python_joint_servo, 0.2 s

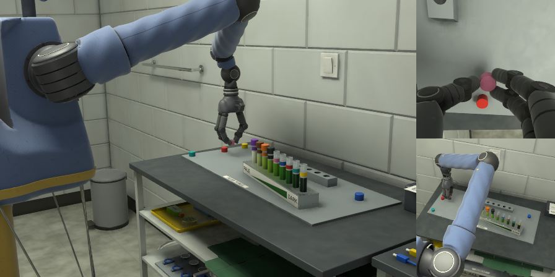R joints 111 8 -120 88 -64 21 -5, 813 69 77, 0 0 -100, -100 10 0, 14, tips 0 -19 176, 15 18 178, -15 18 177. Torso joints 629. Camera -296 -1522 523, 52 83 -22, 84 -54 -3
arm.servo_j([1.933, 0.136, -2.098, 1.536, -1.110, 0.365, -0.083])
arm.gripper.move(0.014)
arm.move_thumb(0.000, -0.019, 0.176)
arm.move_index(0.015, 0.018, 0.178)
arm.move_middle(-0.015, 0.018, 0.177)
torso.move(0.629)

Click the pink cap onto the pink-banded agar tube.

arm.servo_j([1.967, 0.218, -2.090, 1.617, -1.128, 0.361, -0.078])
arm.gripper.move(0.000)
arm.move_thumb(0.000, -0.003, 0.170)
arm.move_index(0.015, 0.006, 0.173)
arm.move_middle(-0.015, 0.006, 0.173)
